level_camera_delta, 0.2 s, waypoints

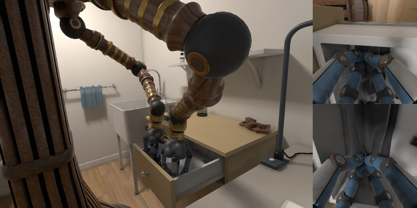R 51 450 621, -11 99 -10, 96 8 -26, 5, tips 0 -14 180, 11 2 181, 0 11 182, -10 2 179. L -45 449 786, -14 99 -4, 26 7 96, 0, tips 0 9 181, 12 -1 181, 2 -10 184, -12 1 182. Base. Camera 494, -1 18 98, 100 7 0

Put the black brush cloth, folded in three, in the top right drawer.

R497500499498501503495t500516491i477498485m500475485r519498488 L497500497498500503500t500482489i476501485m498528484r525499484
